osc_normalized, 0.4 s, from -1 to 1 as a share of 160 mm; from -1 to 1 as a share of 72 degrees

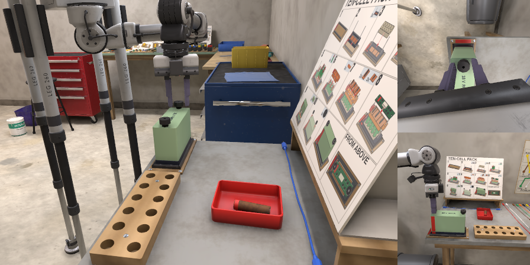R 675 46 127, 1 0 -100, 59 81 0, 33. Camera 1273 -374 327, -72 59 -37, 64 77 -3

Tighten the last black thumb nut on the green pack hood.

[0.000, -0.002, 0.000, 0.000, 0.000, 0.336, 0.40]
